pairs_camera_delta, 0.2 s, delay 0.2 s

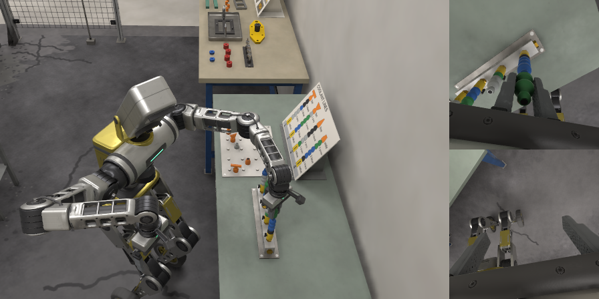R -215 311 1247, -3 72 70, -50 59 -63, 110. L 181 232 1508, -3 71 70, -71 48 -52, 25. Base. Camera 2193, 3 -72 -70

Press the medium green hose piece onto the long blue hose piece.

R: position x=+0 y=+0 z=+0 | L: position x=+0 y=+16 z=+16 grip=-25 | base forward=+0 left=+0 turn_left=+0.0
